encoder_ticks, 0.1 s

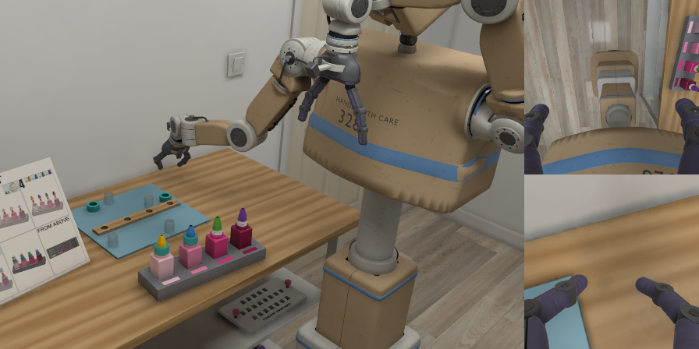R joints 5 26 77 58 27 -52 96, 21 -814 76, -20 -51 -83, -94 35 1, 49, tips 0 -33 146, 0 33 146. L joints 155 -6 -110 88 -60 65 -79, 282 19 549, 0 0 -100, 0 -100 0, 126, tips 0 75 146, 0 -74 147. Torso joints 724. Base. Camera 1190 673 973, -67 -61 -44, -70 71 7
2103,2342,2925,2708,2359,1457,3136,49,0,-33,146,0,33,146,3808,1978,794,3055,1369,2786,1151,126,0,75,146,0,-74,147,724,0,0,2048

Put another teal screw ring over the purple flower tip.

2103,2342,2924,2708,2359,1457,3136,49,0,-33,146,0,33,146,3808,1978,793,3054,1369,2786,1150,126,0,75,146,0,-74,147,724,39,0,2048
